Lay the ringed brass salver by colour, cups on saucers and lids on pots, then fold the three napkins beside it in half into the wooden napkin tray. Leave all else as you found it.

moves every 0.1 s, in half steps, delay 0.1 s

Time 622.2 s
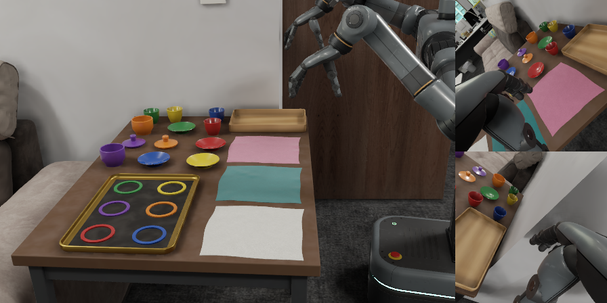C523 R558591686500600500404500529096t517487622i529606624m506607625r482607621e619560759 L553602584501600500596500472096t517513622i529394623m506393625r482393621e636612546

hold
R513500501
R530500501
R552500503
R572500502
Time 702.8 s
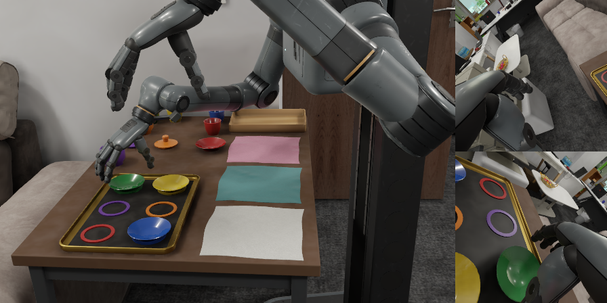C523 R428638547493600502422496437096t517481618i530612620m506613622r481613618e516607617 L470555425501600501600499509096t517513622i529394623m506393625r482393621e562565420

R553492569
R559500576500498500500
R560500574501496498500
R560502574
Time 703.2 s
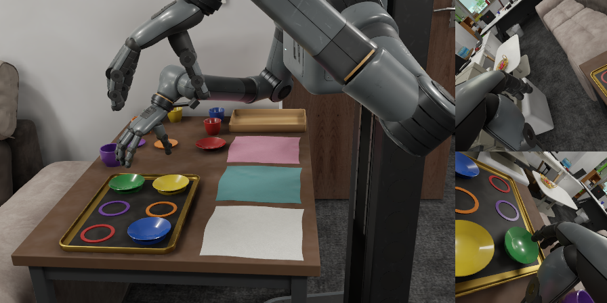C523 R440636561493600501423496436096t517481618i530612620m506613622r481613618e528606628 L471555425500600501600499509096t517513622i529394623m506393625r482393621e562565420

R560504574501498498500
R560502574500498500500
R560502574502496501500
R559502576
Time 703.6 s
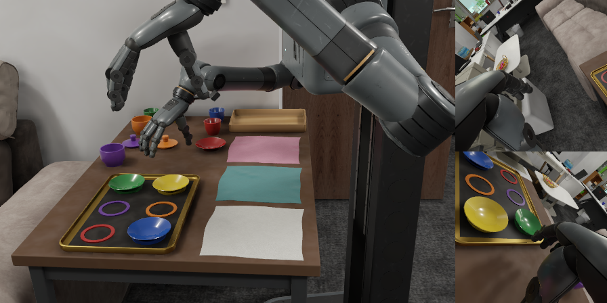C523 R453636578493600501425496434096t517481618i530612620m506613622r481613618e545600640 L471555425500600501600499509096t517513622i529394623m506393625r482393621e562565420

R559502576501498498500
R558502573501498498500
R558502573
R558500573502496501500e574430524
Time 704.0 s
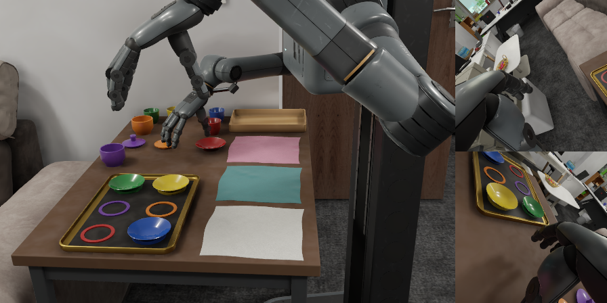C523 R466636594493600502426496433096t517481618i530612620m506613622r481613618e563588650 L471555425500600501600499509096t517513622i529394623m506393625r482393621e562565420

R557502571e568428517
R549504561501498498500e553436512
R537506548
R519518529
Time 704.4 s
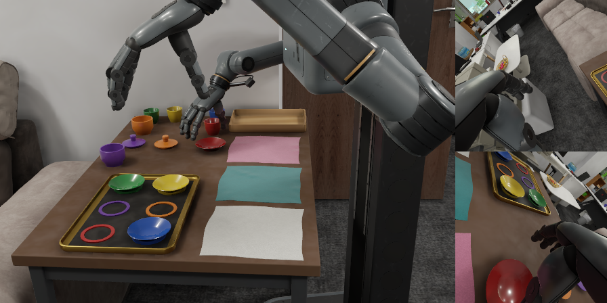C523 R477637609493600502427496431096t517481618i530612620m506613622r481613618e578573654 L471554425500600501600500509096t517513622i529394623m506393625r482393621e562565420

R508526512
R501516503
hold
hold
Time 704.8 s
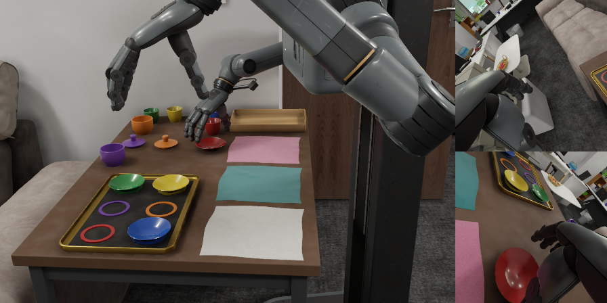C523 R479640611494600502427497431096t517481618i530612620m506613622r481613618e580570654 L470555425500600501600499509096t517513622i529394623m506393625r482393621e562565420

R501506498
R500512500
R500518500500498500500
R500522500
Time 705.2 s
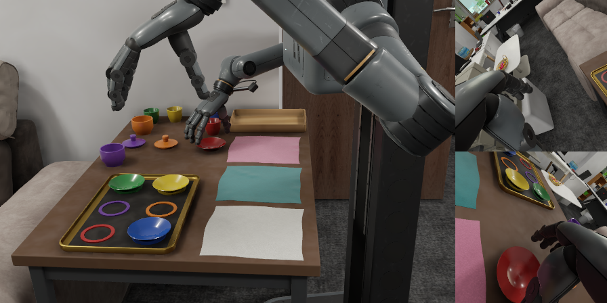C523 R479642611494600502427497431096t517481618i530612620m506613622r481613618e580571654 L471555425500600501600500509096t517513622i529394623m506393625r482393621e562565420

R500522500
R500518500
R500514500
R500512500
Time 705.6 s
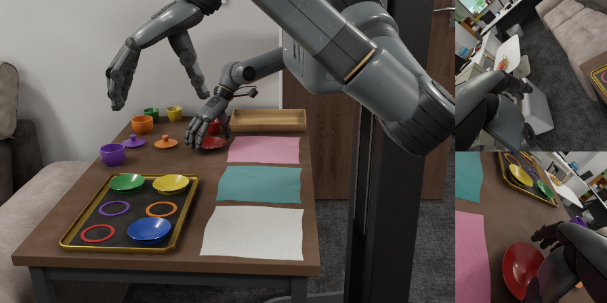C523 R479646611494600502428497431096t517481618i530612620m506613622r481613618e579572654 L471555425500600501600500509096t517513622i529394623m506393625r482393621e562565420

hold
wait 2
Rt500505502i499495502m500495501r500499501
Rt500509504
Rt500505502i499495502m500495501
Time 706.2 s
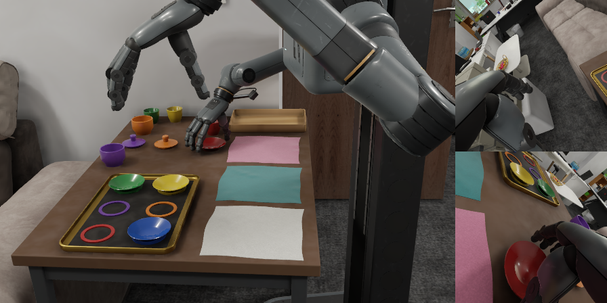C523 R479647611494600502428497431096t518483619i529610621m506610622r481613618e578573654 L471555425500600501600500509096t517513622i529394623m506393625r482393621e562565420

Ri499495502m500495501r500501500
Ri499495502m500495501
Rt500501501i499495502m500495501
Rt501504501i499495501m500496501r500501500
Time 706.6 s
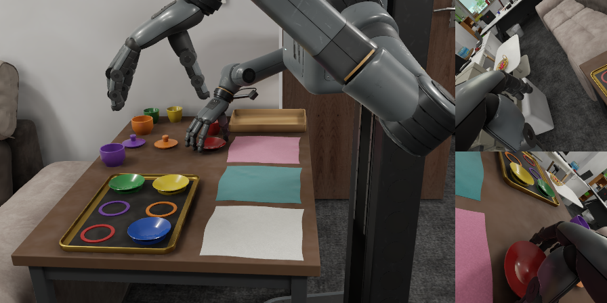C523 R479647611494600502428497431096t518487621i529604623m506604623r481613618e578573654 L471555425500600501600499509096t517513622i529394623m506393625r482393621e562565420

Ri499495502m500496501
Rt501504501i499495501m500496501r500501500
Rt500505501i499495501r500501500
Rt500505501i500499500m500498500
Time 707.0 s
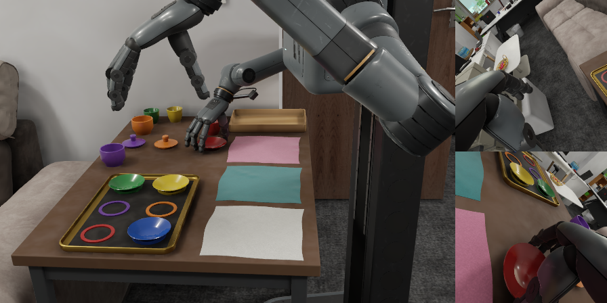C523 R479647611494600502428497431091t518492622i528598625m506600624r481615618e578573653 L471555425500600501600499509096t517513622i529394623m506393625r482393621e562565420

Rt500505501i500499500
Rt501506501i500500499
Rt501507502
Rt501508501i500499500
Rt501507502i500498501m500499501
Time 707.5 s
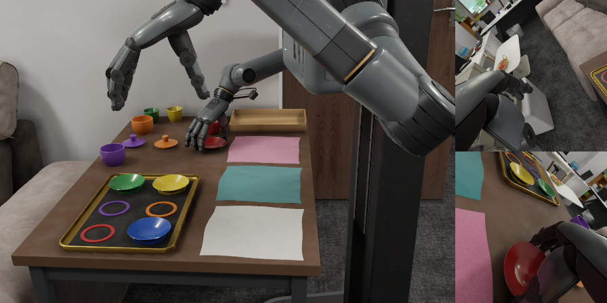C523 R479648611494600502428497431087t519496623i528600624m506599624r481615618e578573654 L471555425500600501600499509096t517513622i529394623m506393625r482393621e562565420

Rt501505501i500498501m500498501
hold
R500498500
R500496500
R500492500
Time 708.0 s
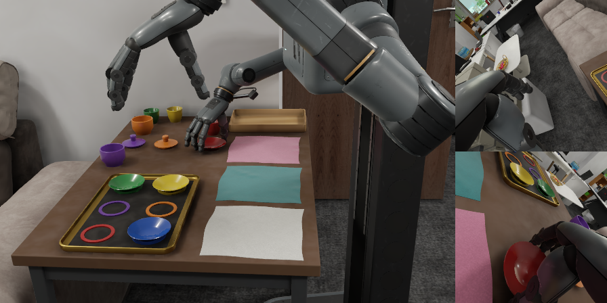C523 R479647611494600502428497431087t519496624i529601624m506599625r481615618e578573654 L471555425500600501600499509096t517513622i529394623m506393625r482393621e562565420

R500486500
R500478500
R499472497
R485472477
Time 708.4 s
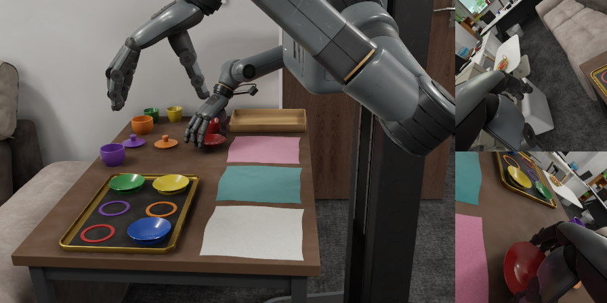C523 R479644611494600502428497431087t519496624i529601624m506599625r481615618e579572654 L471555425500600501600499509096t517513622i529394623m506393625r482393621e562565420

R469476456500502500500
R458480441
R454484436498502499500
R455486434498502499500
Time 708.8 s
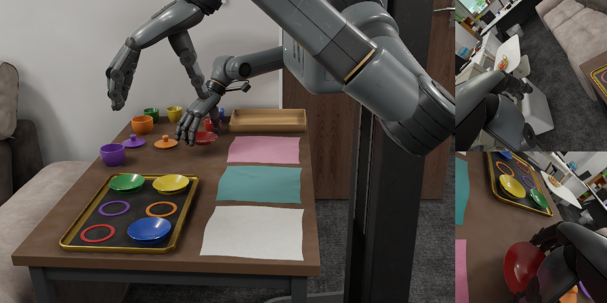C523 R472639601494600502427497432087t519496624i529601624m506599625r481615618e574578653 L471555425500600501600500509096t517513622i529394623m506393625r482393621e562565420

R456486434
R457488432499502502500e442560467
R457490432499504502500
R462492430
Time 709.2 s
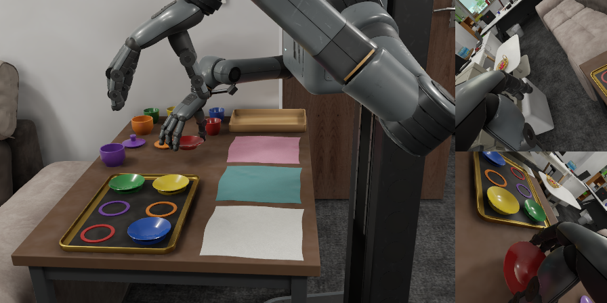C523 R462636587494600502426497433087t519496624i529601624m506599625r481615618e560591648 L471555425500600500600499509096t517513622i529394623m506393625r482393621e562565420

R466496427500502500500
R468498426
R468498426498502499500
R468498426
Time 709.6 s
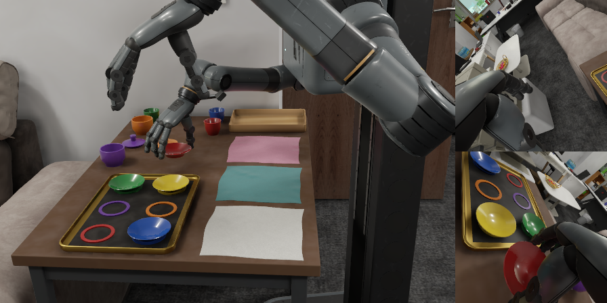C523 R455635570494600502425497434087t519496624i529601624m506599625r481615618e547601639 L471555425500600500600500509096t517513622i529394623m506393625r482393621e562565420

R471500425499502502500
R471500425499502502500
R468498426
R468498426500502500500
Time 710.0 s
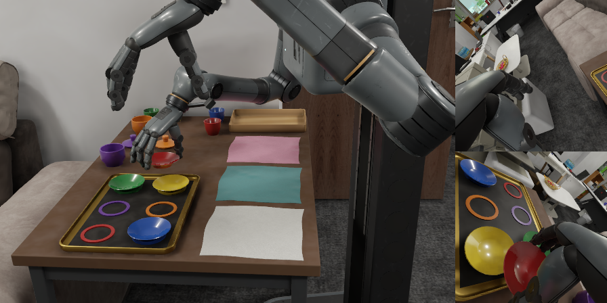C523 R448635554494600502424496435087t519496624i529601624m506599625r481615618e535607628 L471555425500600501600500509096t517513622i529394623m506393625r482393621e562565420

R470500427
R470500427498502499500
R470498427
R469498424499502502500
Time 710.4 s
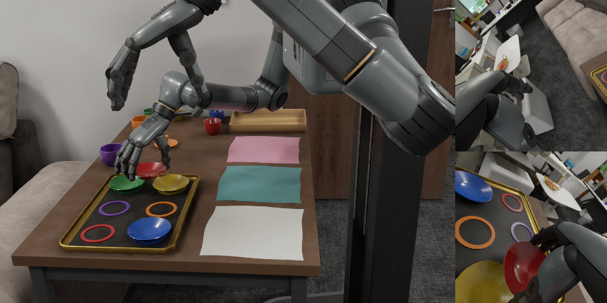C523 R441635537495600502423497437087t519496624i529601624m506599625r481615618e524610616 L471555425500600501600499509096t517513622i529394623m506393625r482393621e562565420

R469498424499502502500e451492447
R471498425e436480465
R471498425498502499500e426470476
R470498427e424464474
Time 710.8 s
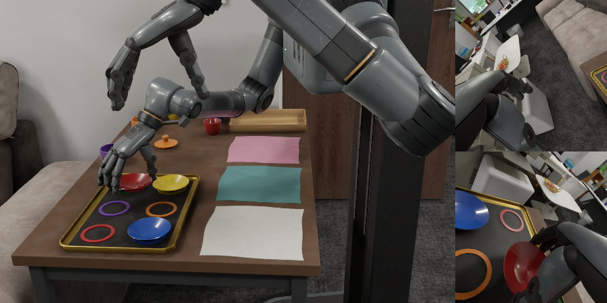C523 R434635519494600502422497438087t519496624i529601624m506599625r481615618e508606603 L471555425500600501600500509096t517513622i529394623m506393625r482393621e562565420

R469498424e426460470
R470500427499502502500e430456465
R470498427e435452458
R471498425498502499500e441448452
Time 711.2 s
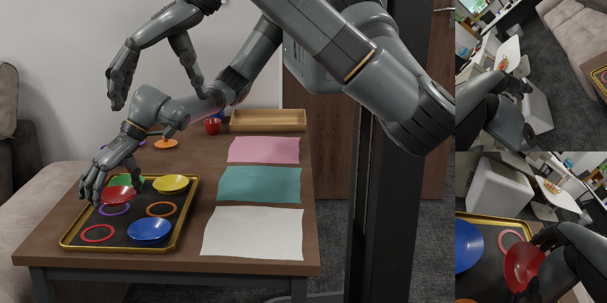C523 R428636504494600503421497439087t519496624i529601624m506599625r481615618e495599597 L470555425500600501600499509096t517513622i529394623m506393625r482393621e562565420

R470500427498502499500e454452442
R477506442e477470447
R485514460e495484457
R493524480e504496474
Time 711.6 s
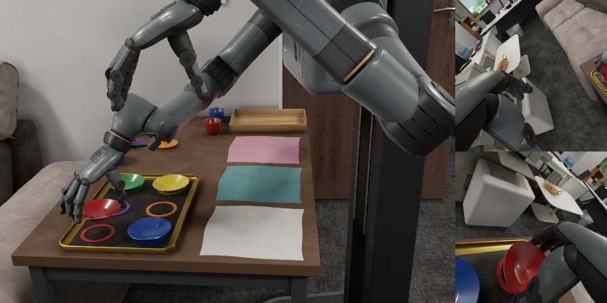C523 R422637490494600503420497440087t519496624i529601624m506599625r481615618e486589585 L470555425501600501600499509096t517513622i529394623m506393625r482393621e562565420

R498528495e507502488
R499520502e505504498
Re502502501
hold
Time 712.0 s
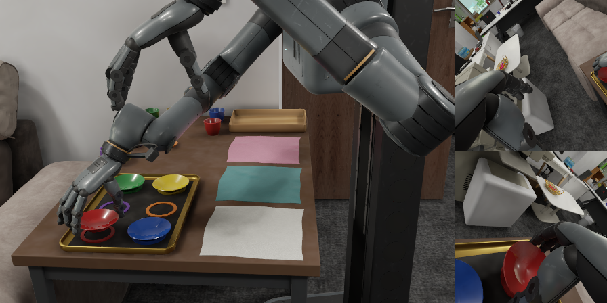C523 R421641489494600502420497440087t519496624i529601624m506599625r481615618e487588581 L470555425500600501600500509096t517513622i529394623m506393625r482393621e562565420

hold
R502502501
R500506500500502500500
R500508500
R500510500
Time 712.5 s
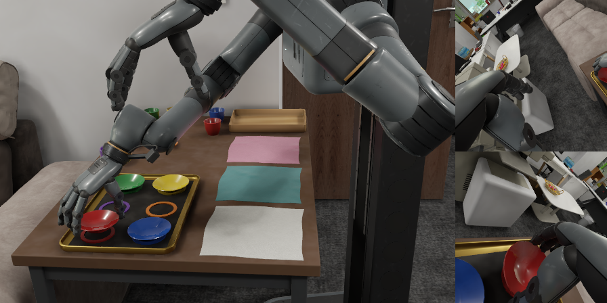C523 R421642489494600502420496440087t519496624i529601624m506599625r481615618e487589581 L471555425500600501600499509096t517513622i529394623m506393625r482393621e562565420

R499512502
R499510504
R499508502
R499510502
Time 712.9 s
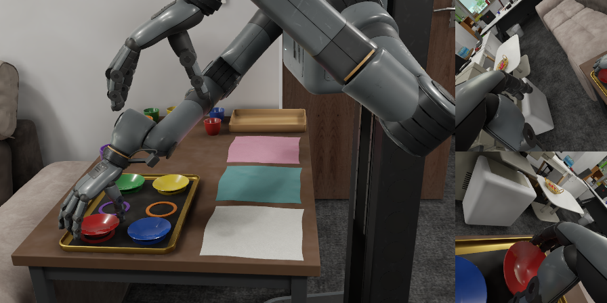C523 R421644489494600502420497440087t519496624i529601624m506599625r481615618e487589581 L471555425500600501600499509096t517513622i529394623m506393625r482393621e562565420

R500510500
R499508502
R499506502
R499506502
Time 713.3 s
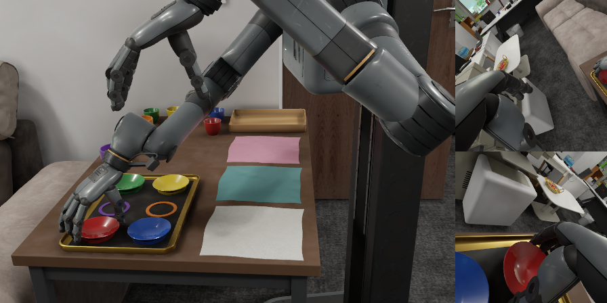C523 R421646489494600502420496440087t519496624i529601624m506599625r481615618e488589580 L471555425500600501600499509096t517513622i529394623m506393625r482393621e562565420

R500500500
R500498500
hold
hold
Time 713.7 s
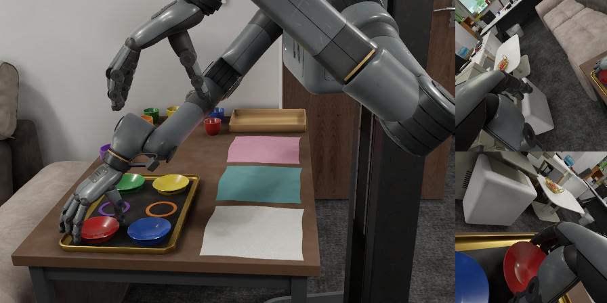C523 R421646489494600502420497440087t520496624i529601624m506599625r481615618e488589580 L471555425500600501600499509096t517513622i529394623m506393625r482393621e562565420

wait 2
Rt500504501m500499500
Rt500502500i500499500m500499500
Rt500499500i500501500m500501500
Rt500499500r500501499
Rt500498500i500502500m500502500r500502498
Rt500498500i500502500m500503500r500503498
Rt500496499i500504499m500505500r499505497
Rt499491497i501507497m500510497r499507495
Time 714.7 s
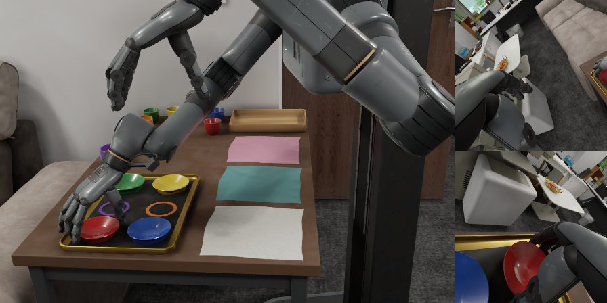C523 R421646489494600502420497440093t519493623i529604624m506601625r481617616e488589580 L471555425500600501600499509096t517513622i529394623m506393625r482393621e562565420

Rt498490496i501507497m500510497r499505495
Rr500500498
Ri500502499r500497501
Rt499498499r501495503
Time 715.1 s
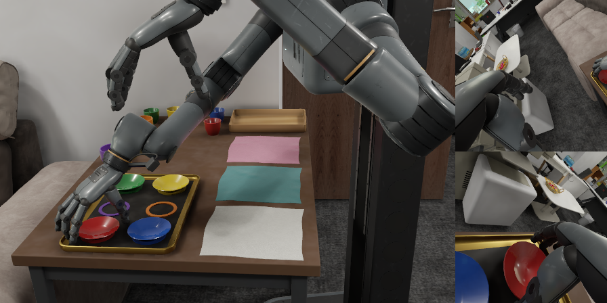C523 R421646489494600502420496440096t518484620i530611621m506611622r480622612e488589580 L471555425500600501600499509096t517513622i529394623m506393625r482393621e562565420

R500496500r501495504
R498488499r501495503
R500476500r501495503
R503454508r500495503
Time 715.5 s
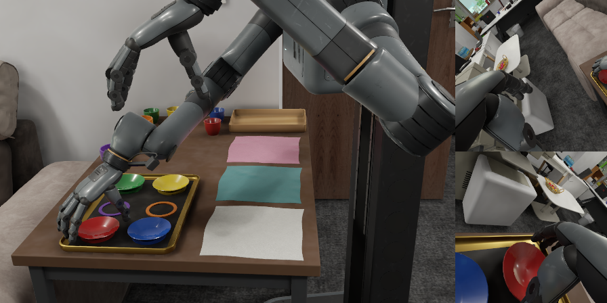C523 R420645489494600502420496440096t517482619i530611620m506612622r481616616e488589580 L471555425500600501600499509096t517513622i529394623m506393625r482393621e562565420

R506436519r500497502
R511448545
R519472574501502498500e501514577
R524492590501504498500e508514593
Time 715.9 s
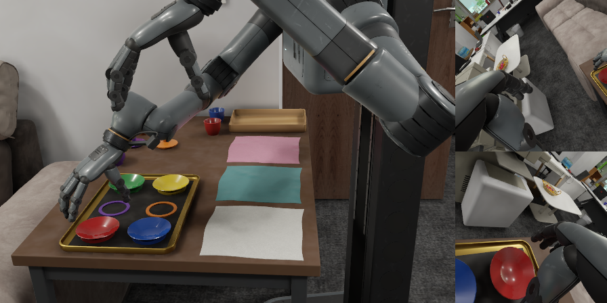C523 R422634494494600502420496440096t517482619i530611620m506612622r481612618e486590587 L471555425500600501600499509096t517513622i529394623m506393625r482393621e562565420

R526498595501504498500e518516593
R528500596503504499500e526516589
R528500596
R528502596503504499500
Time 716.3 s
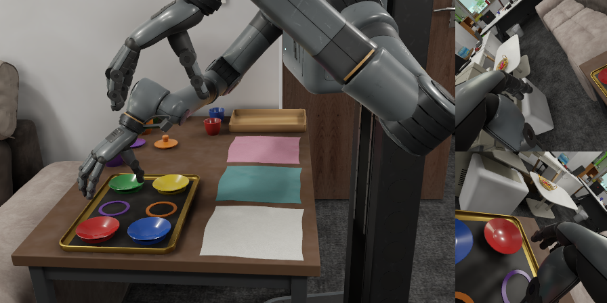C523 R427633514494600502418497443096t517482619i530611620m506612622r481612618e490593607 L470555425500600501600499509096t517513622i529394623m506393625r482393621e562565420

R528500596
R527500598501504498500
R526500595
R528502596503504499500e544482581
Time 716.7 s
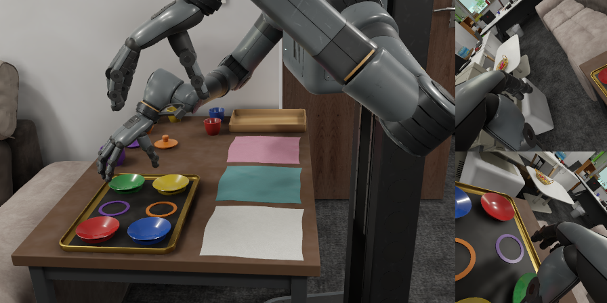C523 R433632535494600503417497445096t517482619i530611620m506612622r481612618e499595626 L471555425500600501600499509096t517513622i529394623m506393625r482393621e562565420

R528500596
R526498595503504499500
R527498593
R527500593501502498500
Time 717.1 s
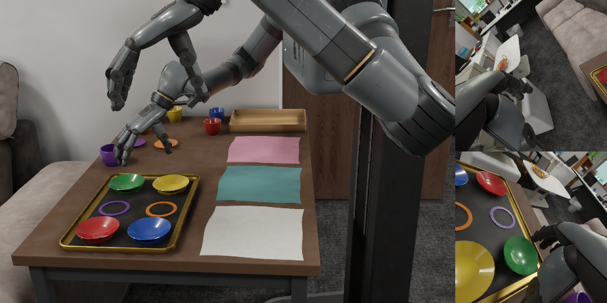C523 R439632556495600504415498447096t517482619i530611620m506612622r481612618e510590643 L471555425500600501600499509096t517513622i529394623m506393625r482393621e562565420

R527500593501504498500
R529498594503504499500
R530498595503504499500
R532500591
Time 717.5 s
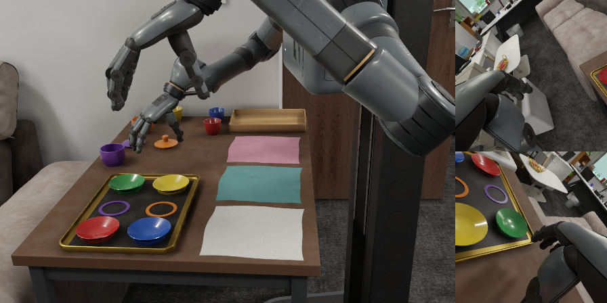C523 R445632577496600505414499449096t517482619i530611620m506612622r481612618e524579658 L470555425500600501600499509096t517513622i529394623m506393625r482393621e562565420

R534500590e557412547
R541498590503502499500e559402542
R544496587e556394532
R546498582
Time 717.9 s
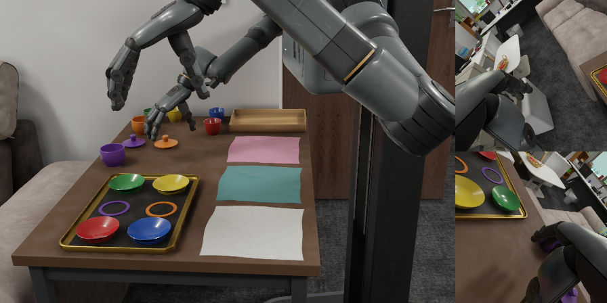C523 R453631597496600506413500450096t517482619i530611620m506612622r481612618e537561669 L470555425500600501600499509096t517513622i529394623m506393625r482393621e562565420

R546498577
R546500577e568446500
R547500584e582462492 Le498498499
R550498589e577456488 Le500500500
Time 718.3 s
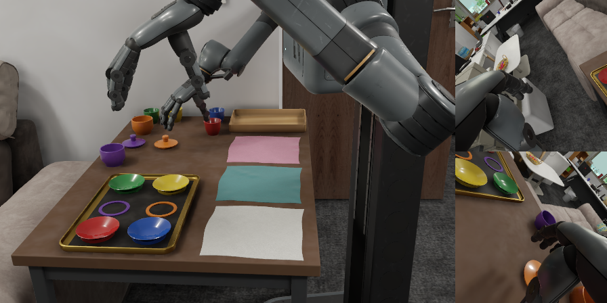C523 R463631614497600505413500450096t517482619i530611620m506612622r481612618e550542671 L470555425501600501600499509096t517513622i529394623m506393625r482393621e562565420

R547498590502502501500e584476481
R543498585503504499500e598522473
R539498572e599548465
R535498556e575544466
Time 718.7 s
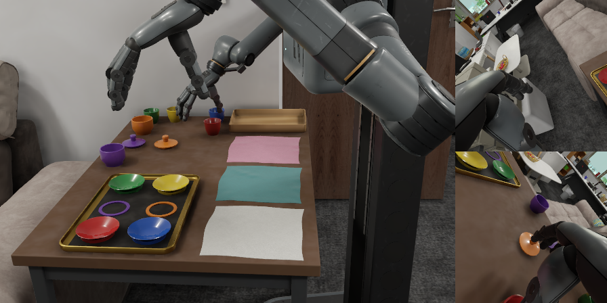C523 R472630633496600506412499452096t517482619i530611620m506612622r481612618e569539667 L471555425500600501600499509096t517513622i529394623m506393625r482393621e562565420

R527500542e553530473
R517502528e528520483
Re514510492
R501500503500500500500
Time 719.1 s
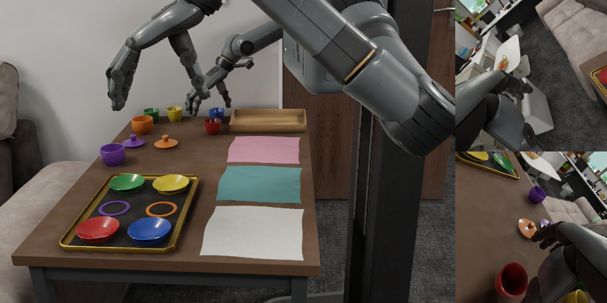C523 R478630643497600506412500452096t517482619i530611620m506612622r481612618e581546661 L471555425500600501600499509096t517513622i529394623m506393625r482393621e562565420

hold
hold
hold
Rt500501501i500498501m500499500r501492502
Rt500503502i500497502m500498501r504459499
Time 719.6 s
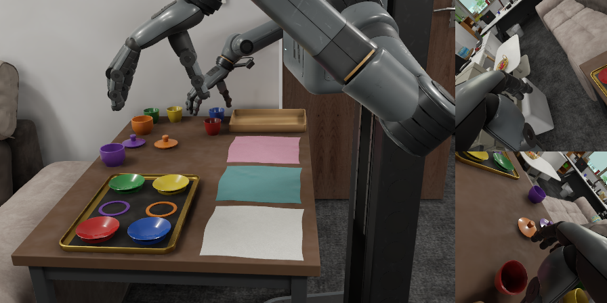C523 R479630643497600506412500452096t517482619i530611620m506612622r481612618e581546661 L471555425500600501600499509096t517513622i529394623m506393625r482393621e562565420

Rt500505503i499496503m500496502r505433474
Ri500496502m500496502r505440455
Rr502468451
hold
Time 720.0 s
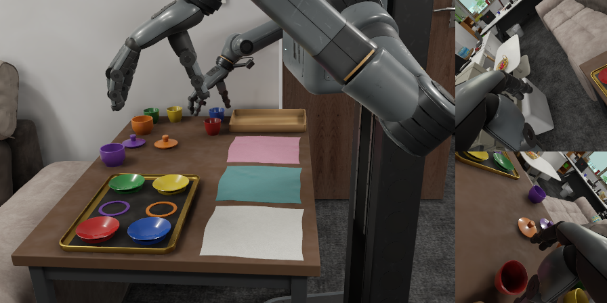C523 R479630643497600506412500452096t517486621i529608623m506609624r487548597e581546661 L471555425500600501600499509096t517513622i529394623m506393625r482393621e562565420

hold
Rr500500496
hold
hold
hold
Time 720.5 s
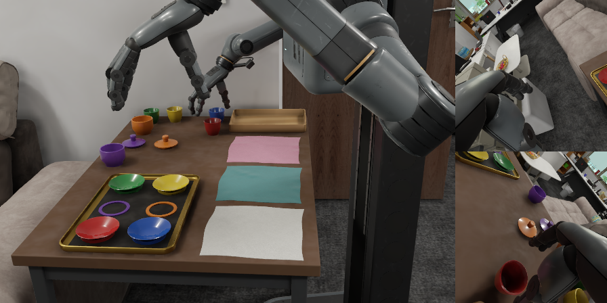C523 R479630643497600506412500452096t517487622i529602625m506607624r487540567e581546661 L471555425500600501600499509096t517513622i529394623m506393625r482393621e562565420

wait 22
R500506500t500510502i500498500m500495500e503512497
R500512500t500511502i499493500m500490500e505524493
R502520501i499491500m500487500e509536488
R502526501t500505500m500494500e510544485
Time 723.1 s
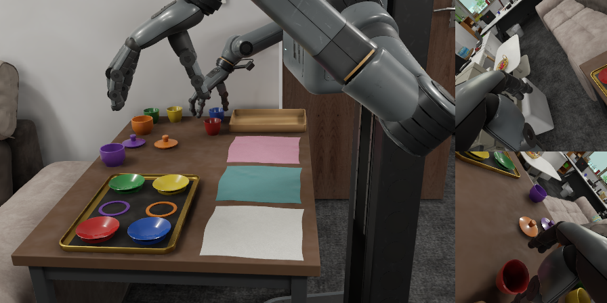C523 R479631643497600506413500452086t517496624i528597626m506601624r487540567e582549660 L471554425500600501600500509096t517513622i529394623m506393625r482393621e562565420

R502530501t500503500i500499499m500495500e512550481
R502528501i500502500m500498500e510546480
R502526501t500506500i500499500m500495500r500500498e506538483
R500522500t499501500i500499500m500499500r500501500e503530486
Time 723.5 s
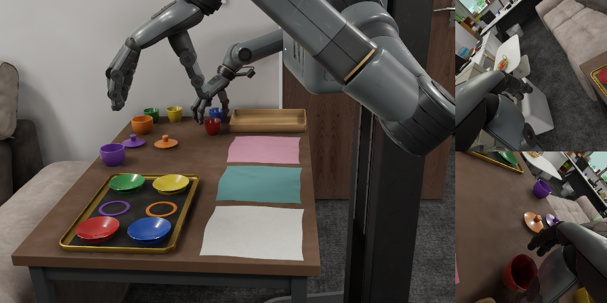C523 R479638643497600506412500452078t517500624i528594625m506594624r487540567e584559657 L471555425500600501600499509096t517513622i529394623m506393625r482393621e562565420

R500516500t500504500i500497500m500498500r500500499
R500512500t500498500i500501500m500501501r500500501
Ri500501500
Rm500501500
